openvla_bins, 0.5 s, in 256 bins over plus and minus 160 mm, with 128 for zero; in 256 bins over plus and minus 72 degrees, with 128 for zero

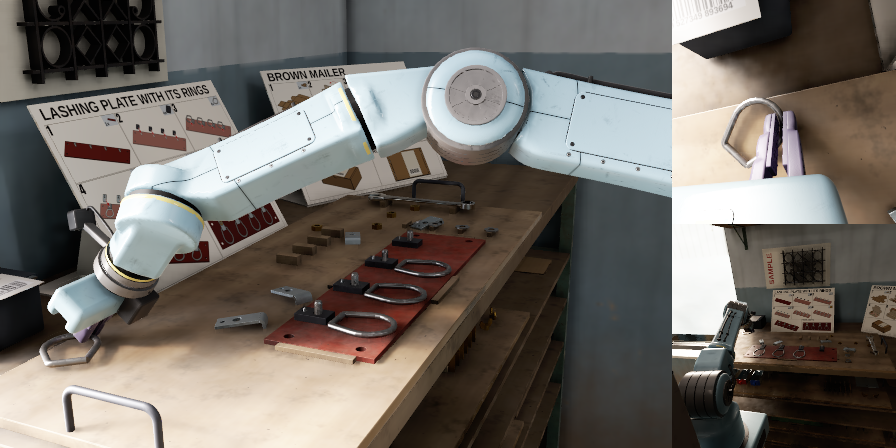R -280 118 859, -54 69 48, 44 -25 86, 6. Base. Camera 1187, -2 -96 -26

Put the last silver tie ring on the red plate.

187 91 153 129 162 137 1 128 128 128
